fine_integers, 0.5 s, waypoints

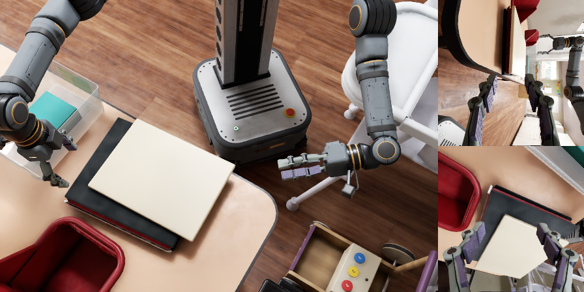R 402 -645 140, 6 17 -98, -94 34 0, 84. L 556 -144 92, -23 -94 -26, -15 -23 96, 46. Camera 902 -433 994, -45 15 -88, 31 95 0
40164,-64515,14028,-17129,24470,1574,8444,55571,-14425,9211,18123,-3022,-1063,4650

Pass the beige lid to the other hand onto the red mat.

done
